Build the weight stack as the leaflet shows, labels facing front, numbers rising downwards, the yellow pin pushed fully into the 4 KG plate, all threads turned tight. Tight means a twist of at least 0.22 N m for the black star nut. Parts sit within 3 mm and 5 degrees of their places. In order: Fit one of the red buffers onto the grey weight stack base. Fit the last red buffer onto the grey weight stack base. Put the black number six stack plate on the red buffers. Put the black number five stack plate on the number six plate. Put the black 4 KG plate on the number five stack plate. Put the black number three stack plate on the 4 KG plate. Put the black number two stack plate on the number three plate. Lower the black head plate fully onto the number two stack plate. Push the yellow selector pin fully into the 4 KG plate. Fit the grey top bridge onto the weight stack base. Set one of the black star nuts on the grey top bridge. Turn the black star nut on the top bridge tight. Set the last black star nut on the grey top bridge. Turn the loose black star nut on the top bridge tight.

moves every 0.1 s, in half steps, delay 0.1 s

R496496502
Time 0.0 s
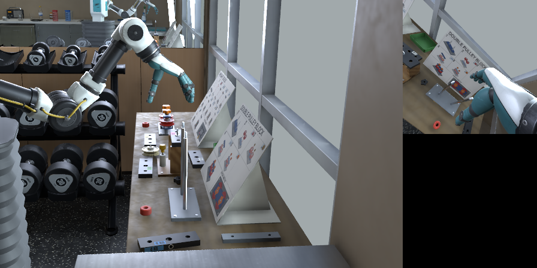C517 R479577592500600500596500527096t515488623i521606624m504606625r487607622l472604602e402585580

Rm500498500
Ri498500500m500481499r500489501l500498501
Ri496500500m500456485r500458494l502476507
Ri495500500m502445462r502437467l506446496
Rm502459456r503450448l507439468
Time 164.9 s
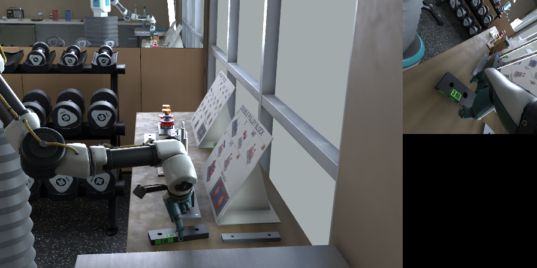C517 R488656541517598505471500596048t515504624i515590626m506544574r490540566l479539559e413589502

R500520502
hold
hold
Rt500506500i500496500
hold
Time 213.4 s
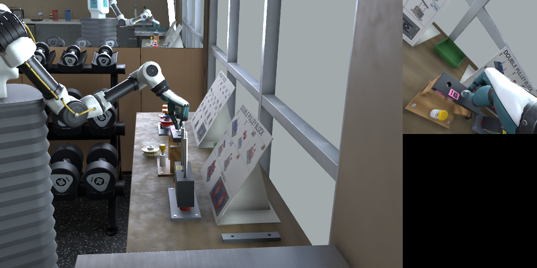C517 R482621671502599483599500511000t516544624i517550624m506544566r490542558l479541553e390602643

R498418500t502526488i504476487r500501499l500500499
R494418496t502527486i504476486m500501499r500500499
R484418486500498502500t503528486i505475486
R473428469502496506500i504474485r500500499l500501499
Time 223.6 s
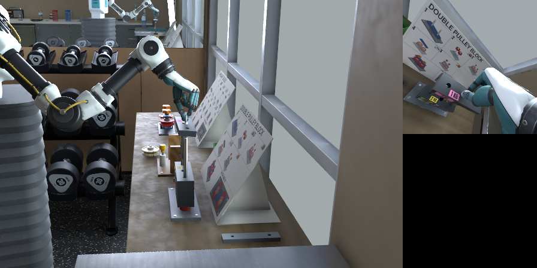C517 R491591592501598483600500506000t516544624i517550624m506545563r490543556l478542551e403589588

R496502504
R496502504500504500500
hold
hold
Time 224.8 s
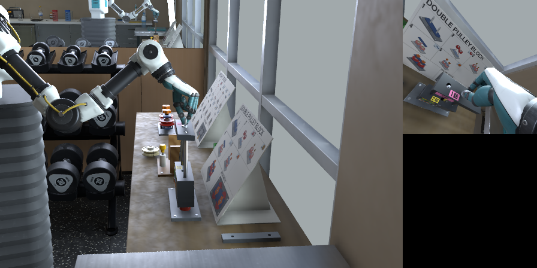C517 R491594592501598483600500502000t515544624i517550624m506545563r490543556l478542551e401591589

hold
hold
R498494500i505475485
R496486500
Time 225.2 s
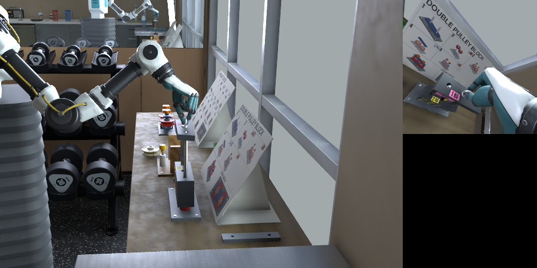C517 R491594592501598483600499502000t515545623i517550624m506545563r490543556l478542551e401591589

R496484500
hold
R496482504
hold
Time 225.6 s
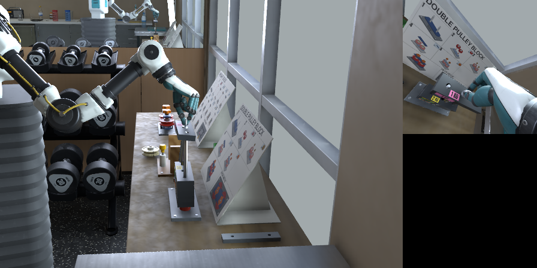C517 R491594592500598483600501502000t515545623i517551624m506545563r490543556l478542551e402591589

hold
hold
hold
hold
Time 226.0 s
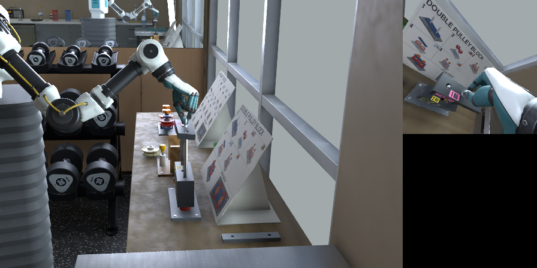C517 R491594592500598483600500502000t515545623i517551624m506545563r490543556l478542551e402591589

hold
hold
R496488500500502498500
R496490500500504498500
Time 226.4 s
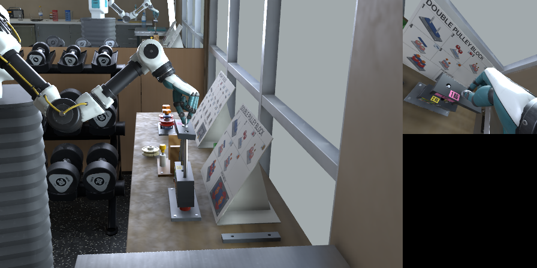C517 R491594592500598483600500502000t515545623i517551624m506545563r490543556l478542551e402591589

R498494500500504500500
R498496500
R498500502500502500500
R496500502
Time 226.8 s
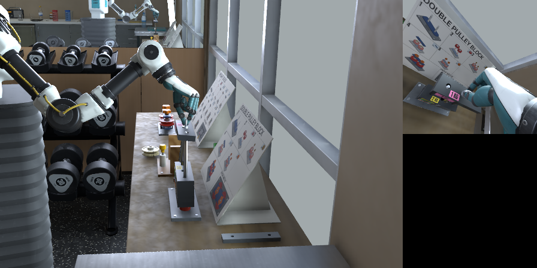C517 R491595592500599483600500500000t515545623i517551624m506545563r490543556l478542551e402591589

R496498502
hold
hold
hold
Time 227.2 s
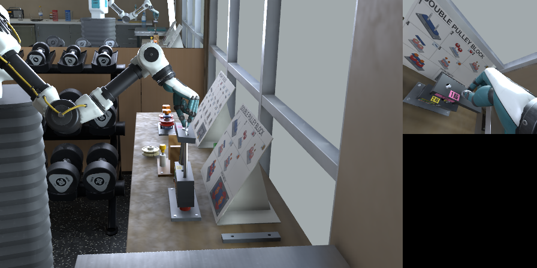C517 R491596591500599483600500499000t515545623i517551624m506545563r490543556l478542551e401592589

R496494502500498500500
R496498502500496500500
R494500502500492500500
R496496502500492498500
R496494502500492498500
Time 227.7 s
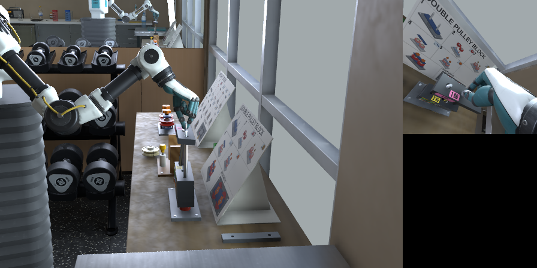C517 R491597591500599483600500502000t515545623i517551624m506545563r490543556l478542551e400592588

R496492502500492500500
R496492502500490500500
R496492502500490500500
R496492502500492500500
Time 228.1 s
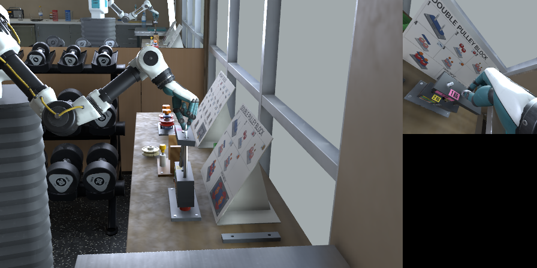C517 R491598591501599483600500507000t516545623i517550624m506545563r490543556l478542551e399592586

R496490502500492500500i505475486
R496492502500492500500
R496492502500490498500
R494492502500490498500
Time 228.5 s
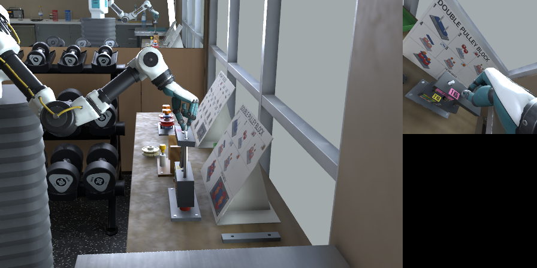C517 R491599591502598483599500513000t516545623i517550624m506545563r490543556l478542551e399592584

R496490500500492498500
R496490500500492500500
R496492502500492500500
R496492502500490500500
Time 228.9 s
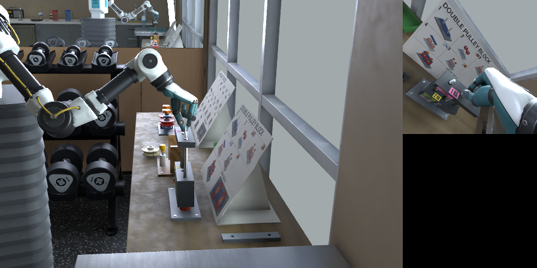C517 R491599591503598483598500518000t517545624i517550624m506545563r490543556l478542551e398592582

R496492502500490500500
R496492500500492500500
R494492502500492500500
R494492502500492500500
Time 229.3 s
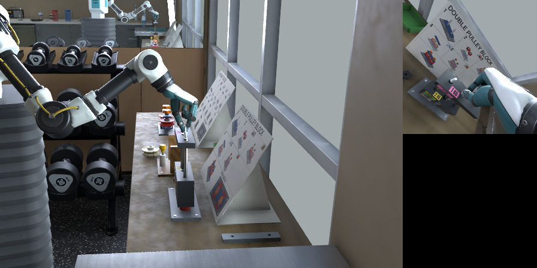C517 R490600591504598483597500524000t517545624i517551624m506545563r490543556l478542551e397591580

R496490502500490498500
R496490502500490498500
R496490502500492500500
R496490502500494500500t500528486
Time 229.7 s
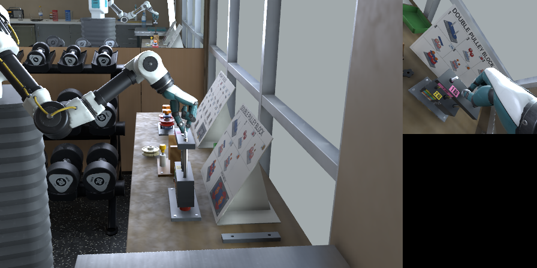C517 R490601591505598483595500530000t518545624i517551624m506545563r490543556l478542551e396591578

R496490502
hold
hold
hold
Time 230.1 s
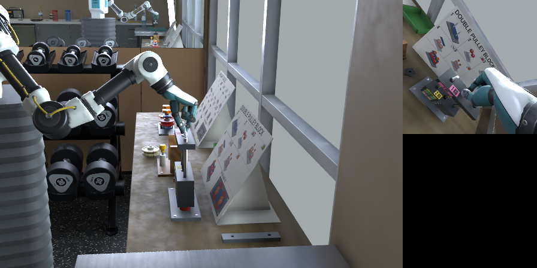C517 R490601591506598483595500532000t518545624i517551624m506545563r490543556l478542551e396591577

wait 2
R496494502
R496500502
R496506502
R496506502
Rt499527485i506474485
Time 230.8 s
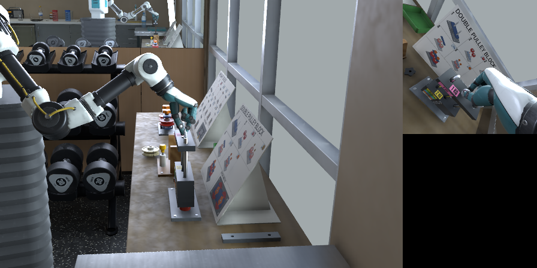C517 R490602591506598483595500532000t518545624i517551624m506545563r490543556l478542551e396592577

hold
hold
R496494502500506500500
R496498504500512500500
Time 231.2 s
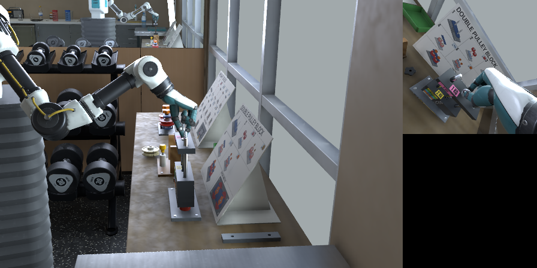C517 R490604591506598483595500532000t518545624i517551624m506545563r490543556l478542551e395592577

R496504504500516500500
R498504504500518498500
R496508502500520500500
R496510502500520500500
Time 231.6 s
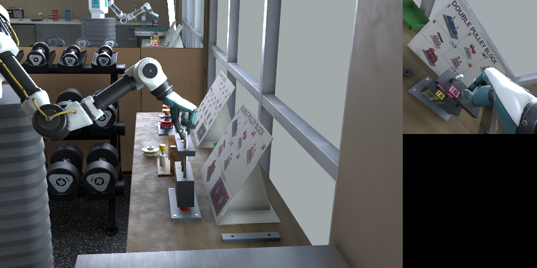C517 R490606591504598483597500523000t517545623i517551624m506545563r490543556l478542551e395594580

R496520502498516500500
R498532502498512500500
R496542502500508500500
R494556500t503528486
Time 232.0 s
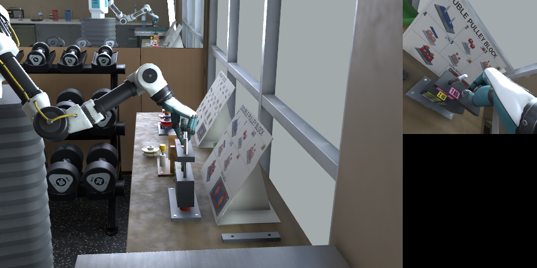C517 R490610591503598482599499512000t516545623i517551624m506545563r490543556l478542551e394596584

R496572498
R496586498i505474486
R496596498
R512500500500500502500
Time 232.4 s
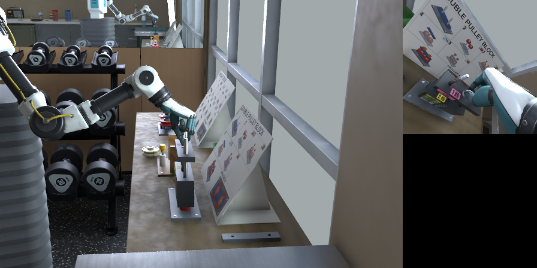C517 R490611591508598482599494510000t514546623i517551624m506545563r490543556l478542551e393597585

hold
hold
Rt504531484
Ri504479487
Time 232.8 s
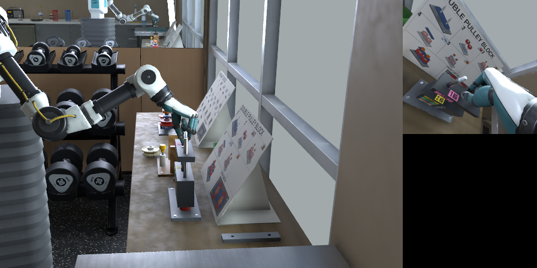C517 R492610591507598482599495510000t516541625i518546623m506545563r490543556l478542551e393597585

R502512502t502527487i504481489
R504514502t501511496i502491496
R504520502t500499500i500500499
R504526502t500496501i499502500
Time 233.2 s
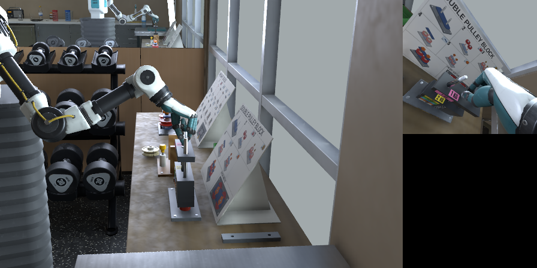C517 R491610591508598482599494510000t516542624i518547623m506545563r490543556l478542551e393597585

R502532502t499502499i498504501m500498509r500497508l501497506
Rt501515495i501492497l501497507
Rt503526489i504481491m500499505r500499504l501499504
R502532498t505531485i505476486m500500498r500501498l500501498
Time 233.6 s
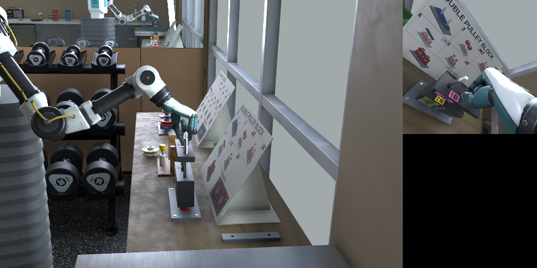C517 R492610592509598482599493510000t514540624i518549624m507543570r490541562l479539556e393597585

Rt504529486r500500497l500500498
Rm500500497r500500497l500500498
Rm500500497r499500497l500501498
Rm500500497
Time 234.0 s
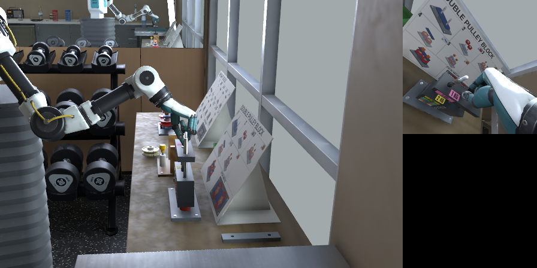C517 R491611591509598482599493510000t515543623i517547623m507543568r490541560l479540554e393597585

hold
Rm500501498r500501498l500501498
R504526500
R504514500
R504506498m500501499r500501499
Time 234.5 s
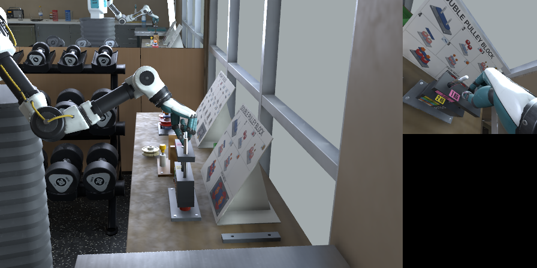C517 R491611591509598482599493510000t515543623i517547623m507544564r490542557l478542551e393597585

R502506494
R500506492
hold
R502508494
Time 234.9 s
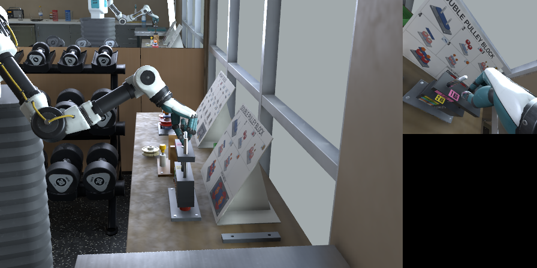C517 R491610591508598483599494510000t516542623i518547623m507545563r490543556l478542551e393597584

R502512494
R502516494
R502522494
R502524494
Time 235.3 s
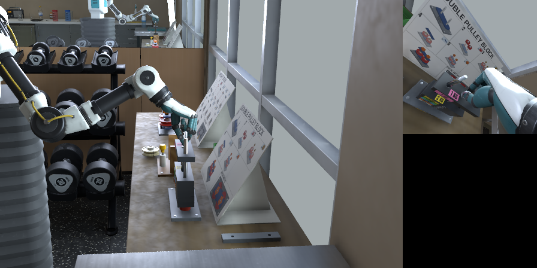C517 R491610591508598483599494510000t517542623i518547623m507545563r490543556l478542551e392597583

hold
R502524494
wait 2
R502518496
R502510498
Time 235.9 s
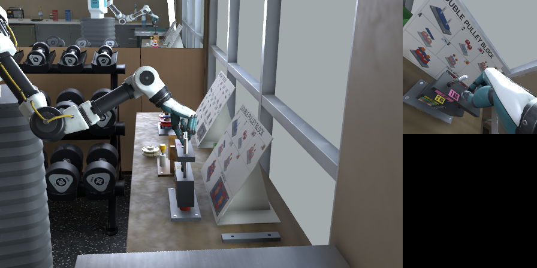C517 R491610591509598483599493510000t517543623i517547623m507545563r490543556l478542551e392597583

R504504500
R504498502
hold
R502498500
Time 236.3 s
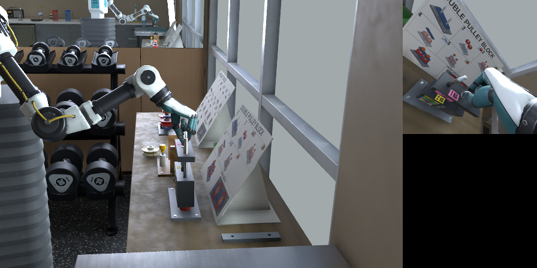C517 R491610591507598482599495510000t517542624i518547623m507545563r490543556l478542551e393597584

R500498496
R500498492
R500498492
hold
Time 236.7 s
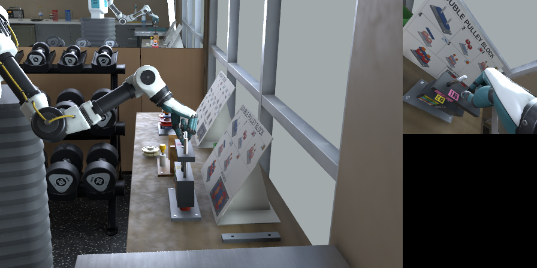C517 R491610591507598483599495510000t517542624i517547623m507545563r490543556l478542551e393597584

R500502494
R500506494
R500510494
R500514494
R500516494
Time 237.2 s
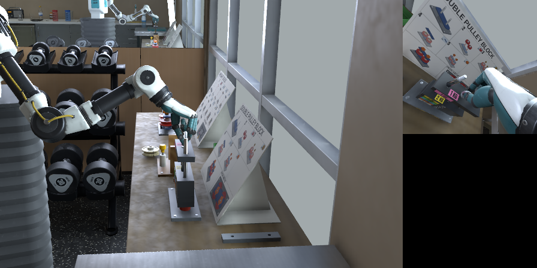C517 R491610591508598483599494510000t518542624i517547623m507545563r490543556l478542551e392597583

R500520494
hold
hold
hold
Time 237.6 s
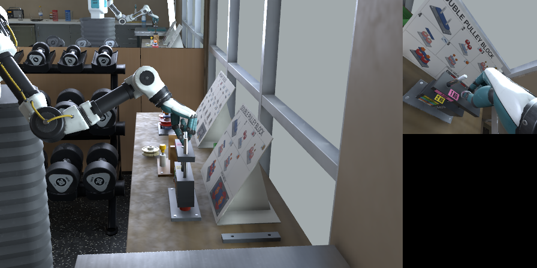C517 R491610591508598483599493510000t518543623i517548623m507545563r490543556l478542551e392597583

R502514496
R502508498
R504502500
R504498502
R504498504
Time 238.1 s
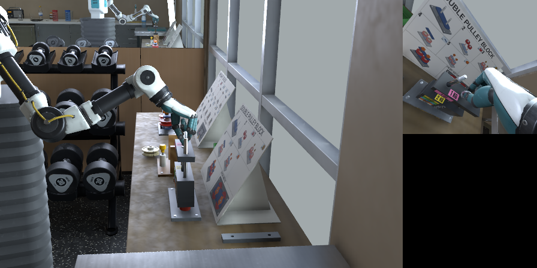C517 R491610591507598483599494510000t517542624i517547623m507545563r490543556l478542551e393597584

R502498502
R504498496
R506498492
hold
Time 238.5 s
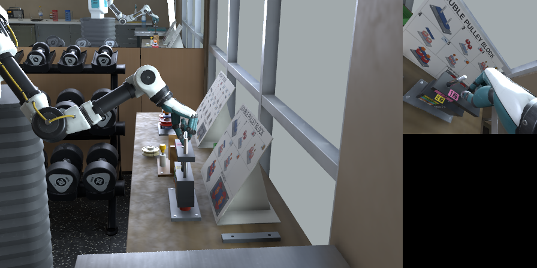C517 R491610591507598483599495510000t518542624i518547623m507545563r490543556l478542551e393597584

hold
R504502494
R504506494
R504510494
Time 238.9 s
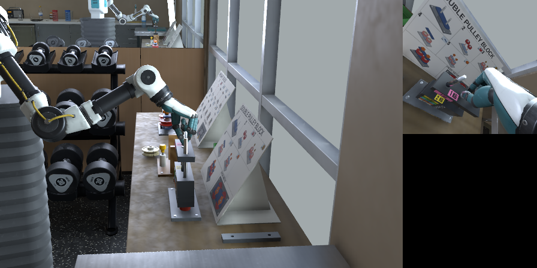C517 R492610591507598483599494511000t518542624i518547623m507545563r490543556l478542551e393597583

R504514494
R504518494
R506520494
R506522494
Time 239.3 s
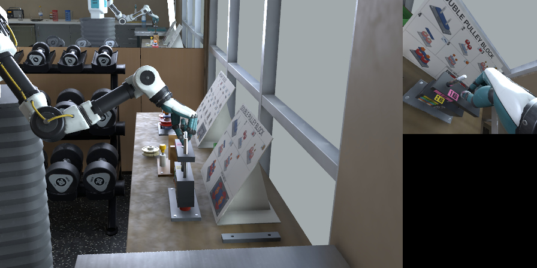C517 R491610591508598483599494511000t518542624i518547623m507545563r490543556l478542551e393597583

hold
hold
R504516496
R504510498
R504504502
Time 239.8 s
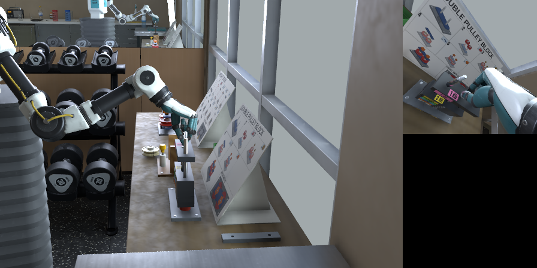C517 R491610591508598482599494510000t518542624i518547623m507545563r490543556l478542551e393597584

R502498504
hold
R502498502
R498498498
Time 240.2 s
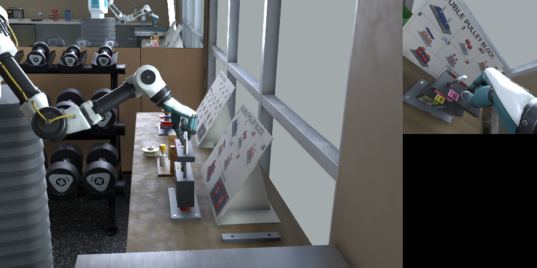C517 R491610591507598482599495510000t518542624i518547623m507545563r490543556l478542551e393597584

R494498496
R494498494
hold
R496502496
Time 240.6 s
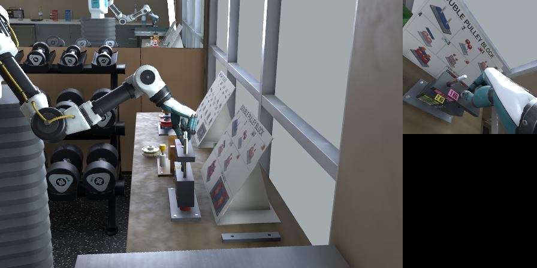C517 R491610591507598483599494510000t518543624i517548623m507545563r490543556l478542551e392597583

R496506496
R496510496
R496514496
R496516496
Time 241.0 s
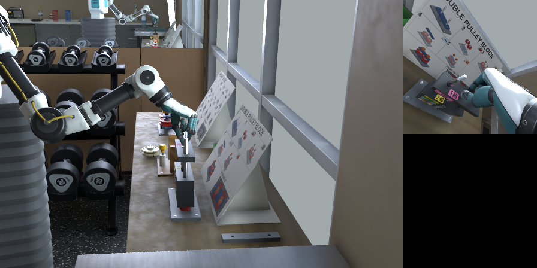C517 R491610591508598483599494510000t518543624i517548623m507545563r490543556l478542551e392597583

R496520496i505477487
hold
hold
hold
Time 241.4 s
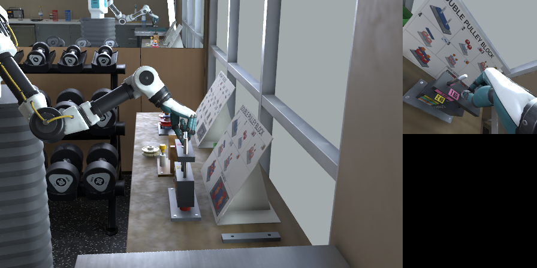C517 R491610591509598483599493510000t518544623i517549624m507545563r490543556l478542551e392597583

R502514500
R504506504
R504498504
R504490504
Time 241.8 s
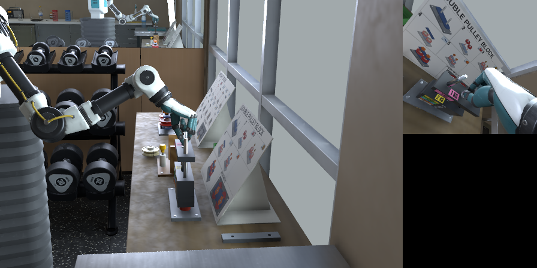C517 R491610591507598482599494510000t517543623i517548623m507545563r490543556l478542551e392597584

R504482504500496500500
R504478504500494500500
R502474504500492500500t502529485
R502472504500492498500
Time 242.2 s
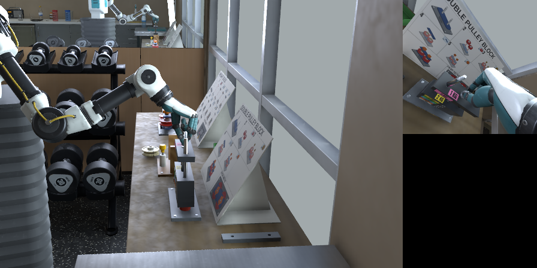C517 R491610591506598483599496512000t518542624i517547623m507545563r490543556l478542551e393597584

R502470504500492498500
R502468506500490496500
R502466506500490496500
R502462506500490496500
